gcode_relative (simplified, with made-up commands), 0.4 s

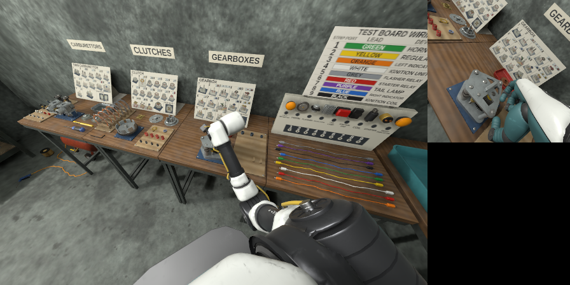R 486 -316 175, 0 0 -100, 94 -35 0, 19, tips 17 23 106, 17 71 108, 6 44 74, -10 40 66, -21 39 59. Base. Head -29 46. Camera 63 -43 688, 61 -33 -72, -48 -88 0

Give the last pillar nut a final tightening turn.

G91 G1 X-5.4 Y14.1 Z23.6 A0.2 B-0.3 C-11.8 S19.1
